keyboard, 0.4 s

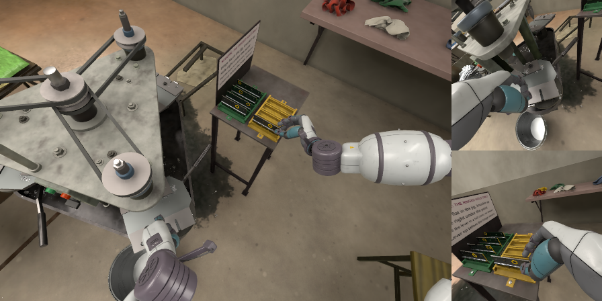R 271 667 466, -55 73 41, 55 -6 83, 14, tips 21 41 153, 29 75 154, 6 75 154. L -113 679 41, 9 99 -10, 66 -13 -74, 0, tips 45 -96 117, 40 -136 149, 7 -50 80. Base. Camera 1461, 7 88 47, 100 -8 0

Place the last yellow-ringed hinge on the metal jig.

R> a4 f5 w3
